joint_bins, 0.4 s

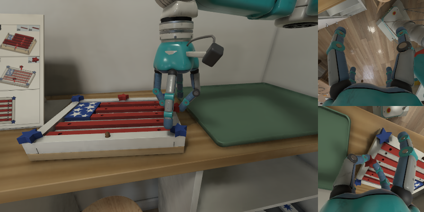R joints 62 68 -57 128 88 -94 36, 349 -258 72, -4 -2 -100, 80 60 -4, 12, tips 0 -12 122, 75 0 122, 0 13 122, -76 0 122. L joints 73 69 -42 129 -72 106 -11, 332 248 203, 0 0 -100, 0 -100 0, 126, tips 0 73 123, 73 0 123, 0 -73 123, -73 0 123. Torso joints 431. Base. Head -38 24. Camera 150 -57 198, 72 -56 -41, -62 -79 0

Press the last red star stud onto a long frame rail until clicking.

156 65 114 103 122 113 118 0 128 128 128 128 128 128 128 128 128 128 128 128 128 128 128 128 128 128 128 255 128 128 128 128 128 128 128 128 128 128 128 128 128 128 128 128 128 128
